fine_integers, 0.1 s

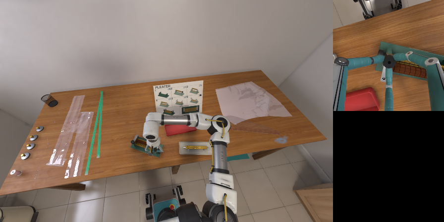R 453 -2 902, 0 -1 -100, 74 68 -1, 19, tips 0 -15 198, 16 8 199, -12 8 198. Camera 162 -22 1764, 57 -11 -82, -20 -98 0
45316,-204,90181,12654,28747,-97,1896,0,-1532,19764,1602,757,19907,-1202,830,19789

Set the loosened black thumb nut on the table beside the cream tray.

45256,-88,91127,12793,28721,45,1821,0,727,18957,-1855,-1048,18163,1647,-756,18384
